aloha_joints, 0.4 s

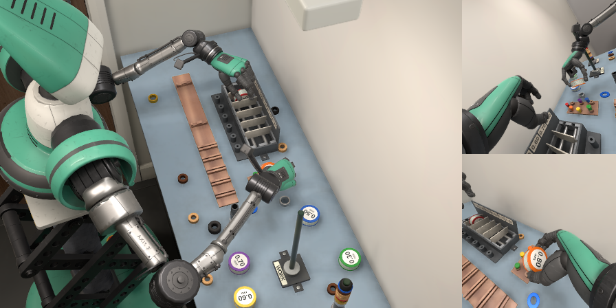R joints 25 68 -30 111 76 -40 33, 506 -223 116, -1 53 -85, 100 6 2, 52, tips 15 11 124, 24 78 125, 6 78 125, -10 43 56, -22 42 51. L joints 32 12 -16 101 70 -64 -40, 539 -10 204, 21 -56 -80, -36 72 -59, 20, tips 15 -22 124, 15 -71 125, 6 -43 74, -10 -40 66, -22 -39 60. Torso joints 243. Base. Camera -47 -1054 1540, 27 53 -80, 89 -46 0
[0.561, 0.215, -0.279, 1.764, 1.218, -1.124, -0.691, 0.21, 0.015, -0.022, 0.124, 0.015, -0.071, 0.125, 0.006, -0.043, 0.074, -0.010, -0.040, 0.066, -0.022, -0.039, 0.060, 0.440, 1.193, -0.518, 1.939, 1.324, -0.701, 0.585, 0.54, 0.015, 0.011, 0.124, 0.024, 0.078, 0.125, 0.006, 0.078, 0.125, -0.010, 0.043, 0.056, -0.022, 0.042, 0.051, 0.243, 0.000, 0.000, 0.000]

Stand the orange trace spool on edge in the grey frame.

[0.507, 0.225, -0.437, 1.856, 1.203, -0.923, -0.935, 0.22, 0.015, -0.021, 0.125, 0.015, -0.072, 0.126, 0.006, -0.043, 0.075, -0.010, -0.040, 0.066, -0.021, -0.039, 0.060, 0.503, 1.024, -0.530, 1.872, 1.357, -0.694, 0.659, 0.39, 0.016, 0.027, 0.122, 0.023, 0.070, 0.124, 0.006, 0.070, 0.123, -0.011, 0.043, 0.056, -0.021, 0.042, 0.051, 0.242, 0.000, 0.000, 0.000]
